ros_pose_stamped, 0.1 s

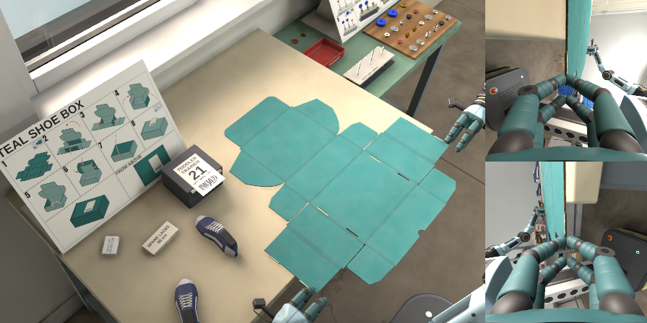R 359 -320 784, 0 96 -28, 0 -28 -96, 0, tips 19 -5 131, 19 8 131, -19 7 131, -19 -5 131. L 356 318 785, 0 -96 -28, 0 -28 96, 0, tips 19 6 131, 19 -7 131, -19 -7 131, -19 6 131. Base. Camera 176 762 1866, 42 -45 -79, -73 -69 1
right_pose: {position: {x: 0.3587, y: -0.3204, z: 0.7844}, orientation: {x: -0.799, y: -0.002, z: 0.000, w: 0.601}}
right_gripper: {position: 0.0000}
right_thumb: {thumb_x: 0.0186, thumb_y: -0.0053, thumb_z: 0.1310}
right_index: {index_x: 0.0186, index_y: 0.0075, index_z: 0.1308}
right_middle: {middle_x: -0.0186, middle_y: 0.0075, middle_z: 0.1306}
right_ring: {ring_x: -0.0186, ring_y: -0.0053, ring_z: 0.1309}
left_pose: {position: {x: 0.3565, y: 0.3179, z: 0.7847}, orientation: {x: 0.799, y: 0.001, z: 0.002, w: 0.601}}
left_gripper: {position: 0.0000}
left_thumb: {thumb_x: 0.0186, thumb_y: 0.0059, thumb_z: 0.1310}
left_index: {index_x: 0.0186, index_y: -0.0070, index_z: 0.1309}
left_middle: {middle_x: -0.0186, middle_y: -0.0071, middle_z: 0.1312}
left_ring: {ring_x: -0.0186, ring_y: 0.0056, ring_z: 0.1314}
base: {forward: 0.0000, left: 0.0000, turn_left: 0.000}

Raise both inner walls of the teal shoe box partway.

right_pose: {position: {x: 0.3593, y: -0.3141, z: 0.7880}, orientation: {x: -0.798, y: -0.001, z: -0.002, w: 0.602}}
right_thumb: {thumb_x: 0.0186, thumb_y: -0.0028, thumb_z: 0.1300}
right_index: {index_x: 0.0186, index_y: 0.0033, index_z: 0.1289}
right_middle: {middle_x: -0.0186, middle_y: 0.0034, middle_z: 0.1288}
right_ring: {ring_x: -0.0186, ring_y: -0.0007, ring_z: 0.1290}
left_pose: {position: {x: 0.3565, y: 0.3114, z: 0.7878}, orientation: {x: 0.799, y: 0.002, z: 0.002, w: 0.601}}
left_thumb: {thumb_x: 0.0186, thumb_y: 0.0029, thumb_z: 0.1297}
left_index: {index_x: 0.0186, index_y: -0.0029, index_z: 0.1293}
left_middle: {middle_x: -0.0186, middle_y: -0.0029, middle_z: 0.1294}
left_ring: {ring_x: -0.0186, ring_y: 0.0011, ring_z: 0.1294}
base: {forward: 0.0002, left: 0.0000, turn_left: 0.000}
